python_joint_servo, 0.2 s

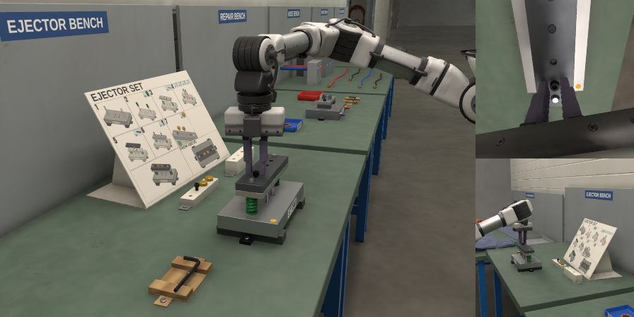R joints -8 112 -95 85 -67 88 158, 587 443 136, -1 -1 -100, -92 -40 1, 17. Torso joints 613. Base. Camera 158 1130 435, 54 -78 -32, -83 -56 -2
arm.servo_j([-0.147, 1.947, -1.656, 1.476, -1.176, 1.533, 2.755])
arm.gripper.move(0.017)
torso.move(0.613)
base.move(0.000, 0.000, 0.000)

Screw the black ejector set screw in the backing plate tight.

arm.servo_j([-0.145, 1.917, -1.616, 1.476, -1.213, 1.567, 2.352])
